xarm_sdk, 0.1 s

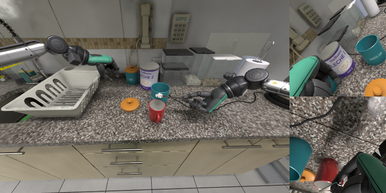R 463 -190 1030, 26 96 -8, -18 -3 -98, 0, tips 15 40 124, 17 52 125, 6 45 62, -10 43 56, -22 42 51. L 574 136 1081, 19 -23 -95, -59 75 -30, 12, tips 15 -28 124, 15 -65 126, 7 -44 74, -10 -40 66, -21 -39 60. Camera 144 -2 1307, 77 -2 -63, -3 -100 0
right.set_servo_cartesian([462.8, -190.5, 1030.2, -94.6, 9.3, -16.0])
right.set_gripper_position(0)
right.move_thumb(15.3, 40.2, 124.0)
right.move_index(16.6, 51.7, 125.3)
right.move_middle(6.4, 45.4, 62.3)
right.move_ring(-10.4, 43.2, 55.7)
right.move_little(-21.8, 41.6, 51.0)
left.set_servo_cartesian([573.5, 136.4, 1081.2, -162.7, 0.2, -142.0])
left.set_gripper_position(102)
left.move_thumb(14.9, -27.9, 124.1)
left.move_index(15.1, -65.2, 125.6)
left.move_middle(6.5, -43.8, 73.6)
left.move_ring(-9.8, -40.2, 66.4)
left.move_little(-21.0, -38.8, 59.6)

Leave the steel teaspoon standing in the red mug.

right.set_servo_cartesian([444.0, -188.1, 1029.8, -94.2, 9.4, -15.9])
right.move_thumb(22.0, 66.5, 111.8)
right.move_index(21.7, 27.4, 112.9)
right.move_middle(6.4, 44.5, 62.8)
right.move_ring(-10.1, 42.6, 55.8)
right.move_little(-21.1, 40.7, 51.8)
left.set_gripper_position(101)
left.move_thumb(14.8, -28.0, 124.1)
left.move_index(15.0, -64.9, 125.6)
left.move_middle(6.5, -43.8, 73.4)
left.move_ring(-9.8, -40.3, 66.3)
left.move_little(-20.8, -38.8, 59.6)
